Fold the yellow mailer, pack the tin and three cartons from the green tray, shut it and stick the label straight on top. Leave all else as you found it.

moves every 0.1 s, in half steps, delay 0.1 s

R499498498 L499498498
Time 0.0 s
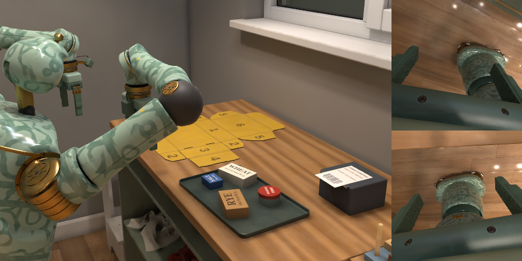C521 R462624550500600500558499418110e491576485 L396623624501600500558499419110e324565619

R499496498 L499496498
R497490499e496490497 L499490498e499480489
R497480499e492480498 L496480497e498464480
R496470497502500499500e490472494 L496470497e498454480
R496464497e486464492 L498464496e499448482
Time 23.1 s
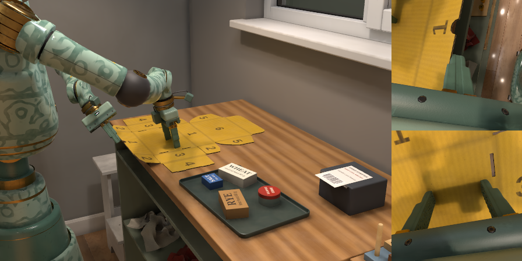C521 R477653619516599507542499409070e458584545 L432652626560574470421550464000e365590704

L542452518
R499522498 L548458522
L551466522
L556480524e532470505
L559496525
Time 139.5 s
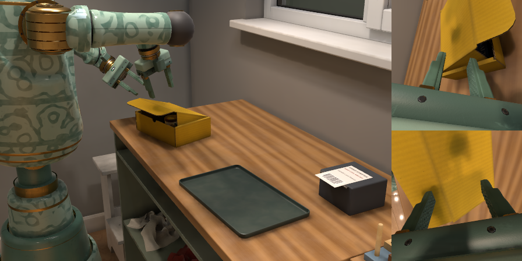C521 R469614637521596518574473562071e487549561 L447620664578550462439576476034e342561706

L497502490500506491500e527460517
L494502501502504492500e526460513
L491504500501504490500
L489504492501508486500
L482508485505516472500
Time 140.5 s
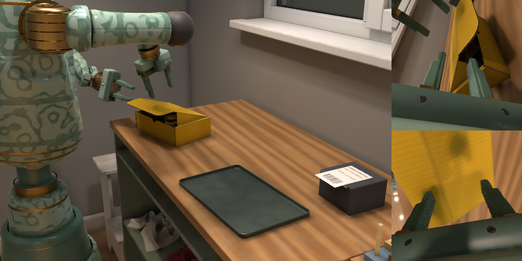C521 R469614637521596518574473562071e487549561 L439623657579513440481598495037e352561707

L481506485501516472500
hold
hold
hold
hold
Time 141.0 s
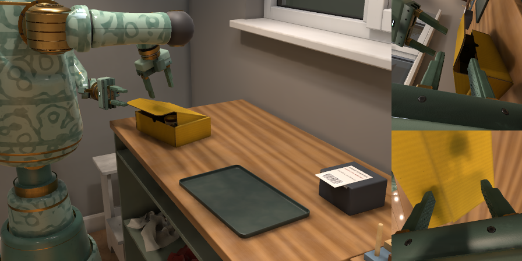C521 R469614637521596518574473562071e487549561 L435625655574500433497600497037e355565706

hold
hold
L500498500
L501498502502500499500
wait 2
L503500496500500500496
L513502482506500494500
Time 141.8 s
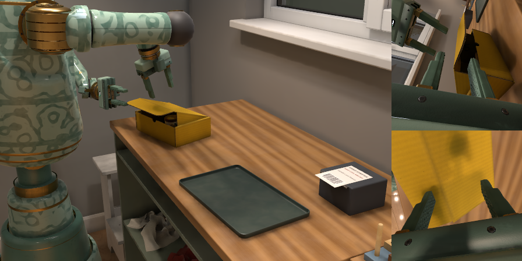C521 R469614637521596518574473562071e487549561 L436624655574500433498600498033e355565706

L526502468509500488497
L533502459512500484500
L530504463511498487500
L517502477507498492500
hold
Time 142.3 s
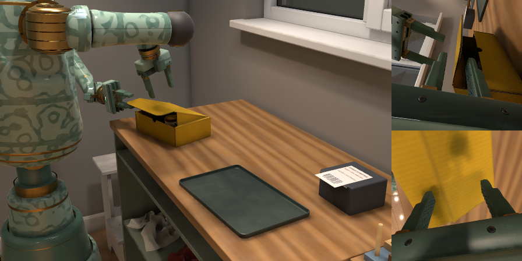C521 R469614637521596518574473562071e487549561 L443625646574498433509599507030e360571704

L500500500
L500500500501500502470
hold
L500498500500500500500
hold
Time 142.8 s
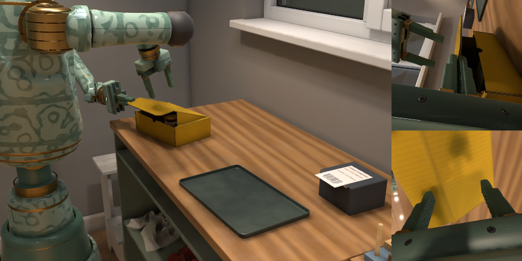C521 R469614637521596518574473562071e487549561 L443625646575499433508599507002e360571704

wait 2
L500498500501500497500
L502494504508500489500
L506488506515500481500
L509482509519500476500e505496502
L513478511521500475500
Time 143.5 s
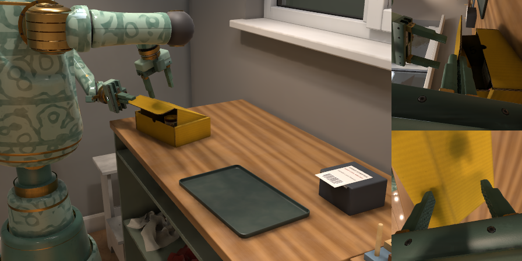C521 R469614637521596518574473562071e487550561 L444623647574497433520597517002e360570705

L516478512521500475500
R499502498500500500487 L517480514520498473500
R495512496498500501500 L517484514521498472500
R492522493 L516490512521498472500
R493518495498500501500 L508494507513500482500
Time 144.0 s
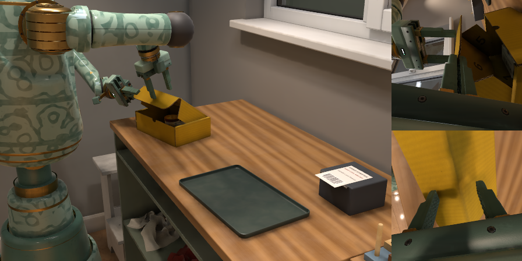C521 R468616636520596517574474562058e487551561 L449619651573493432541584535002e361570705

L503496501505500493500
hold
hold
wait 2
R503504501504500495500 L501502502511498483500
R504510503507500492500 L501508502520500473510
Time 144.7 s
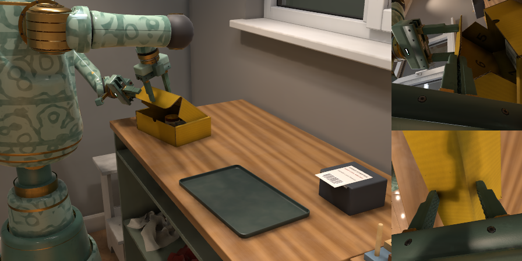C521 R468617636520596517574474562058e486552561 L449619651573493432544581538003e361571704

R503508501 L501506502515500481508
L497504504
R503502501502500499500 L485500518
L469498535e483484507
R502508499503500496500 L462498543
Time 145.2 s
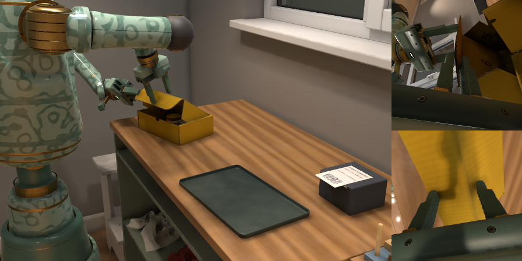C521 R468619636523595520573469561058e487553561 L447621654572490431553572545011e360571704

R500512500503500494500 L464498542
R500508500504500495500 L477500524
hold
hold
hold
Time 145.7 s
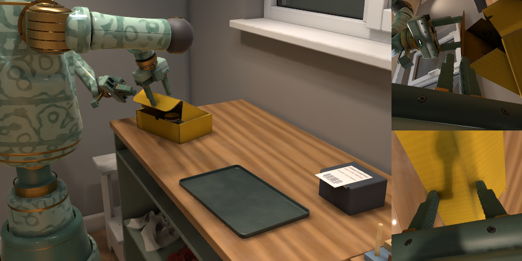C521 R468620636526594522572466561058e487554561 L441620661572490431553572545011e356569705

L504498507487494518500
L506496515472488536503
L505494518465484544500
L505494518465484544495
L505494518467484543500e483470507
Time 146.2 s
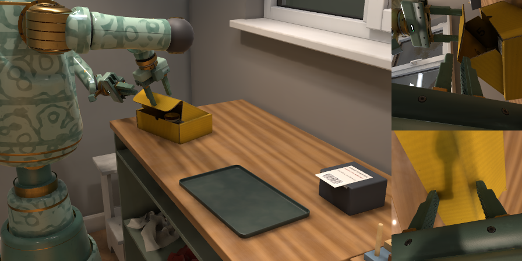C521 R468620636526594522572466561058e487554561 L443620665580497440527591531014e352565706

L505496518467486543500
L505496518467486543500
L504498516467484543500
L504496516465484544500
L504496516465486544500
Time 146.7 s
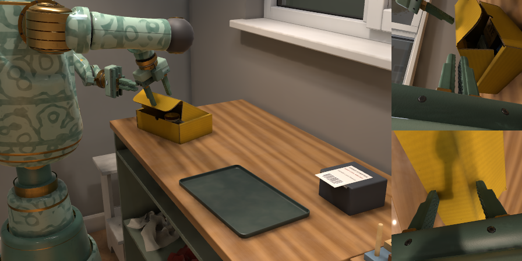C521 R468620636526594522572466561058e487554561 L444619670586514451484599501007e347557707

L502498517467486543503
L501498515468486545503
L503498514466484546500
L505498513468484545491e499476503
L507498512468486545500e509474504
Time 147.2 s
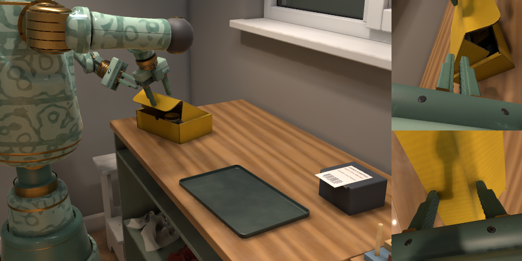C521 R468620636526594522572466561058e487554561 L445618674583535456448579466000e345550708

L508500511466484546500e522464506
L511502512467482548500e542458507
L516504512470484549500e556448506
L532508512477484549500e579446503
L551514513485482552500e600450496
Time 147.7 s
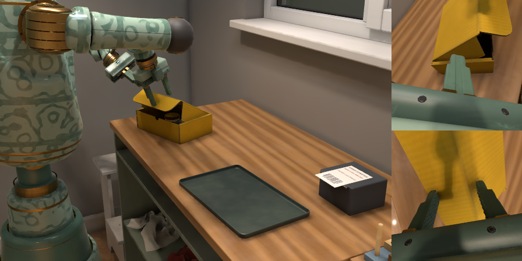C521 R468620636526594522572466561058e487554561 L448618678570556455431538439000e358538709

L577522512499484548500e629454482
L599528510512488543500e655458463
L611532508520490541500e664472442
Re502504499 L609532509520490541500e656492426
L607532503518490538500e641514416
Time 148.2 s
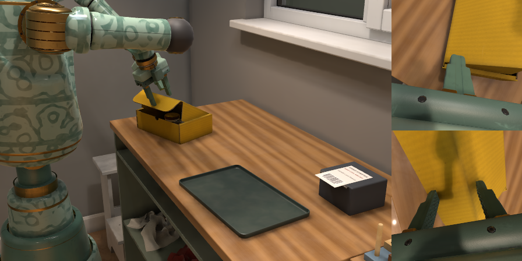C521 R468621636525594522572466561058e487554561 L473625682546583468429513431000e398530698

L599536489516492530500e619546417
L580546468511494519500e578568435
L561550449e551574452
L544552442e534566461
R501500502500498500504 L529544441e522554470
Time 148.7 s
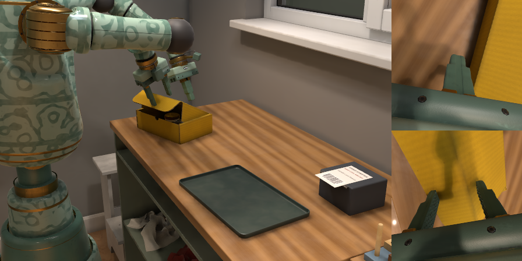C521 R468620636526594522572466561058e487554561 L496636674531593478430506429000e419546681

R503504505500492500500 L499526448500500500500e503520494
R506506511501486497500 L476506461e490490515
R507506512 L479498477
R511508512503498496497
R514510513506500494500
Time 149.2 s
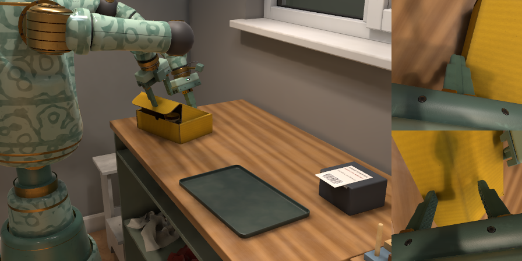C521 R470622638525594524567466565062e486556561 L496640664531593479430507429000e419547681

R514508513508500493492
R514508513509500491500
R515508515512500489491
R514508513513500486500 L494500494
R515508510511500487500
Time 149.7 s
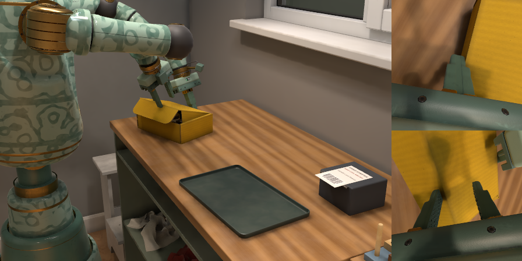C521 R473624641530590530565457563047e486559560 L496640665531593479430507429000e419548681

R511506508
R510504506506502494500
hold
hold
R508500507
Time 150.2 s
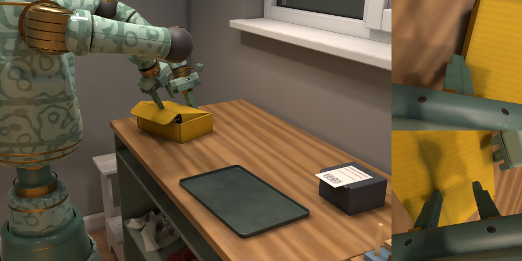C521 R473625641533589533563454562047e486560560 L496640665532593479431508428000e419548681

hold
R506496503502500499519
R492476489493500508500
R471460472481500519540
R457474459471500527532
R455500459469500531519
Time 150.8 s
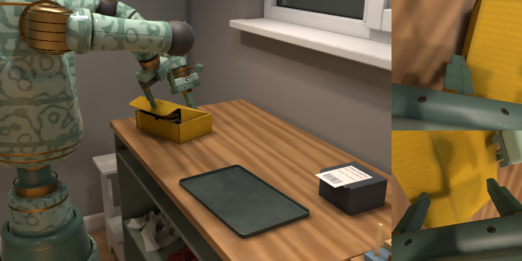C521 R468619636521596520568471567098e487554560 L495640664531593478430506429000e419547681

R470530473477500524500
R487546489487500514500
R496534497495500507500
hold
hold
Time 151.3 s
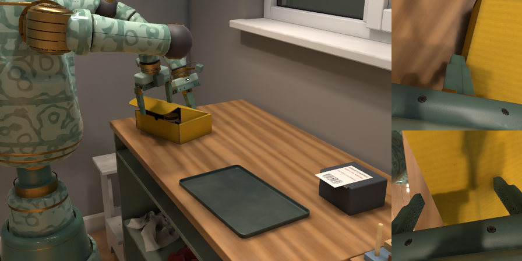C521 R464627633508599509571488569106e485558562 L495640664531593478430506429000e419548681

hold
R509500509498500501492
R519500517496500502500
R519504519500500500503
R515506515503500496506
R511502512506500494500
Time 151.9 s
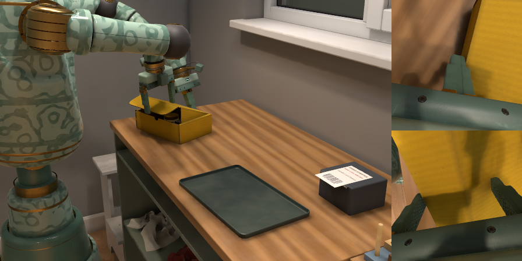C521 R468628636508599508571489569108e484559564 L495640664531593478430506429000e419548681

R510496510509500491494
R509496509512500489500
R509498509513500486490
R512496509513502486500
R513500511512502489490
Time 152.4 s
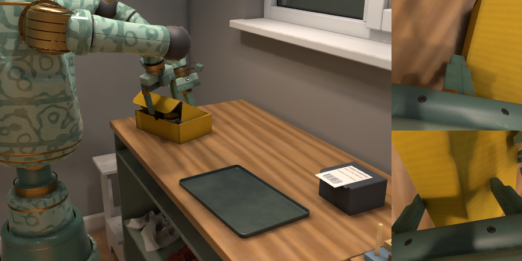C521 R470627639518597518569475568094e485559562 L495640664531593478430506429000e419548681

R517502514513500486490
R517506514515500485490
R518512515513500486490
R520516516512500489490
R518516515509500491490
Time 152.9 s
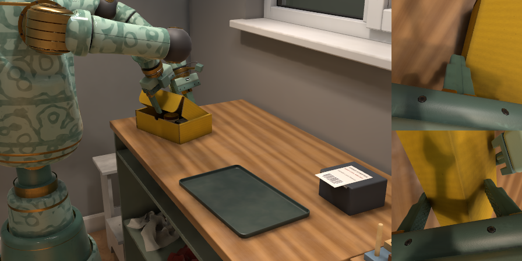C521 R474627643532590531564456563076e485562561 L495640664531593478430507429000e419548681

R515516510507500492500
R508512507504500498495
hold
hold
hold
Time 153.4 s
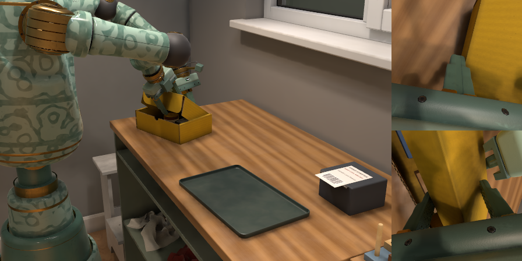C521 R477629645536586536561449560068e484563561 L495640664531593478430506429000e419548681

R496504493498502501492
R491502487498502501490
R488506486499500503490
R487506489500500500490
R487506489500500500490
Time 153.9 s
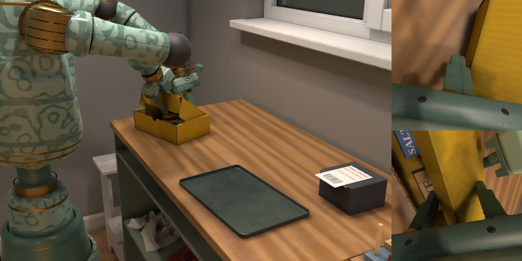C521 R476629644537585536561448560054e485564560 L495640664531593478430506429000e419548681

R487506489502500499490
R486508487502500499500
R486508487502500499493
R489508488498500501500
R491508491
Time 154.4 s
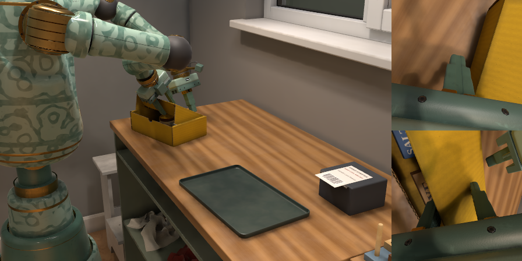C521 R473630641539584539560445558041e485565558 L495640664531593478430506429000e419548681

R494506494496500502500
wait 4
R497500499
hold
hold
R495502496490502510507
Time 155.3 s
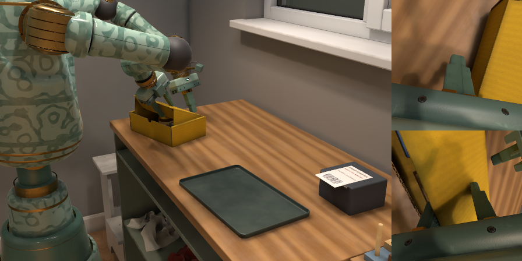C521 R472631640539584537561446559041e485566559 L495640664531593478430506429000e419548681

R492506490481504519516
R489508488477504524500
R490504490477502524509
R488504491477500524500
R488502491478500523510
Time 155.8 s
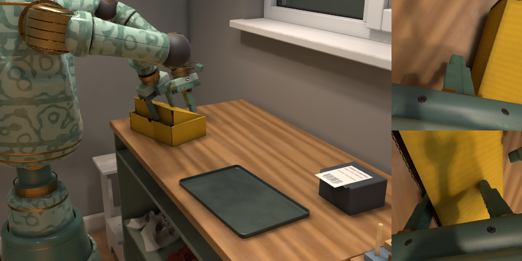C521 R470632638523595520570469565068e484563562 L495640664531593478430506429000e419548681

R487500489480500522500
R487496489480500522511
R487496489482500521500
R488496491486500517500
R492498493491500509500
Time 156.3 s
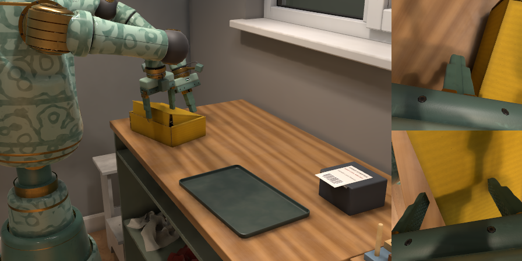C521 R467632635503600503573496568090e482562565 L495640664531593478430506429000e419548681

hold
hold
R497510499497502504500 L489472517500504500500e480488522
R496520497494502506500 L474446535500506500500e460472544
R497524499492502507500 L451432545500504500500e443458558
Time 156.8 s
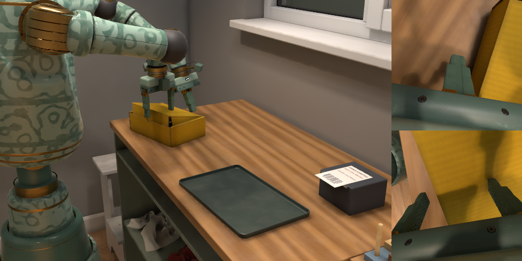C521 R466633635499600499574501568090e481563566 L494636666530593478429506430000e415544686

R499524498493500508500 L434432545500502500500e427450563
R500516500 L425430541e417454561
R501504497500500500497 L419434535500502500513e411454553
R504480491501500497500 L408448519502500504500e407464546
R508456482503500496500 L400458500505500504515e404478541
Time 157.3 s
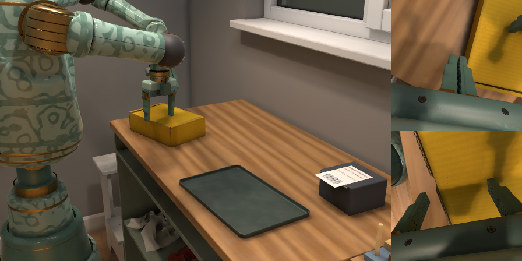C521 R466636634496600496574505567087e481563566 L474619678530593478428507431013e392532701

R511440478506500494500 L394466485507500505500e403492535
R509442479505500493500 L399472478509500504500e412506527
R504466486 L438484486506500503500e449506514
R502490495500500500497 L479498495e486508503
Le498502501
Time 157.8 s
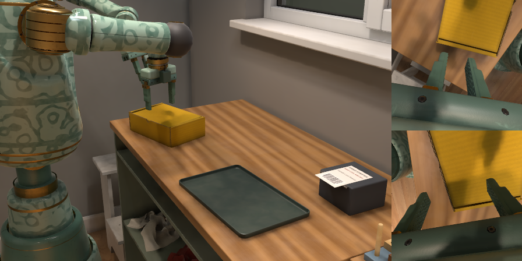C521 R467624630501600500574500567087e486556561 L452612674528595484428509431028e374532707

L499500498
hold
hold
hold
hold
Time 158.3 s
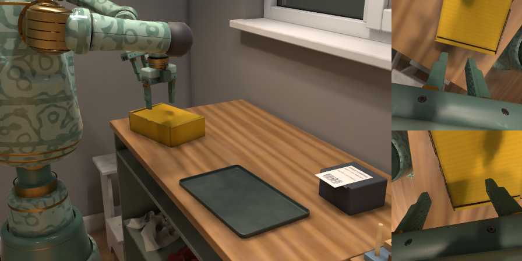C521 R468624630500600500574500567084e486556561 L452612674527595483428508431028e374532707

hold
R542488468514500483482 L501500497505524497500
R584476436527502470463 L504500495511548494500
R598472421532502467500 L509500491511556492500
R597472422532500467485 L509500491513556491500
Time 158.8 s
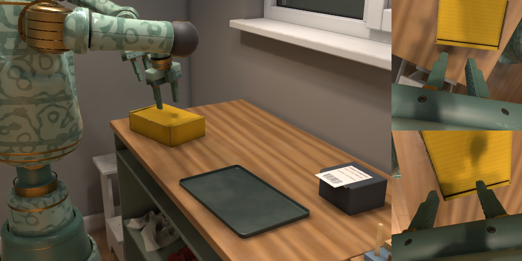C521 R480620621515598513573480566047e493554542 L453612674525595482414513450028e376532707

R592474422529500466500 L504502495513556491500
R588478420527502470495 L504502495512556493500
R585486413522502477500 L505500493512558493500
R579496407518502483500 L507500492513558491500e515488494
R573504403516504487500 L506502494513556491500
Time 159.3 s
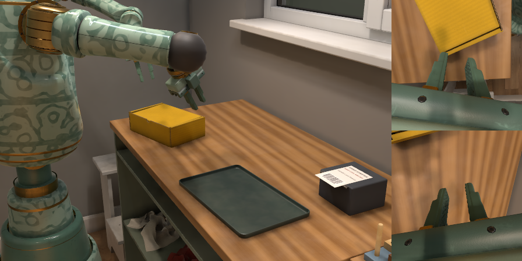C521 R504615598540584536564446556027e492556504 L455613672522595480403523504028e380531706

R569506401513504491500 L504500495511556492500
R568508399510504492500 L504500495511556492500
R565510398510504492500 L507500496513556491500
R567510397512504493500 L507502496514556492500
R567510397512504493500 L504502495512552493500
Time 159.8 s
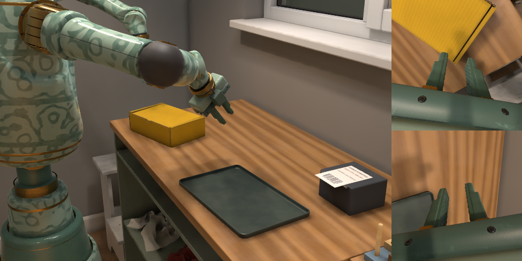C521 R523617571547576544560435547027e478554477 L457613671519596481422527556028e384530704

R566508400510504492500 L501500497507532496500
R564508401510504492500 L500500500502512499500
R566508400512504493500
R564508404512504493500
R551506422509502495500
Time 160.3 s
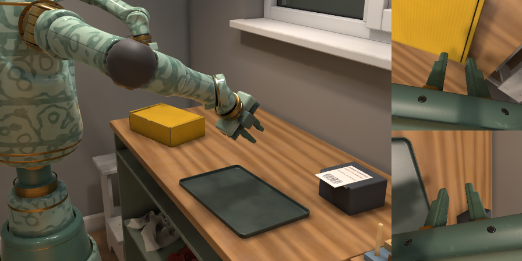C521 R542620543554568550558427537027e468550466 L457613670517597481435525572028e385530704

R536502444506502494500
R531502456504502495500
R530504454504502498500
R531504453505502497500
R532504451504502495500
